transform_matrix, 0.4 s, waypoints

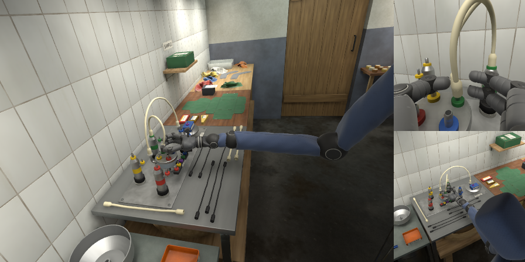R 988 -677 146, 99 -17 2, -17 -98 -7, 31, tips 0 -27 158, 15 26 160, -15 26 160. Base. Camera 882 290 701, -7 -88 -47, -98 15 -12
matrix: -0.037 -0.168 0.985 0.988 -0.069 -0.983 -0.170 -0.677 0.997 -0.074 0.024 0.146; gripper: 0.031; thumb: 0.000 -0.027 0.158; index: 0.015 0.026 0.160; middle: -0.015 0.026 0.160
base: 0.000 0.000 0.000

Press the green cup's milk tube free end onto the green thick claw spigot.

matrix: -0.134 -0.166 0.977 0.986 -0.069 -0.982 -0.176 -0.677 0.989 -0.091 0.120 0.146
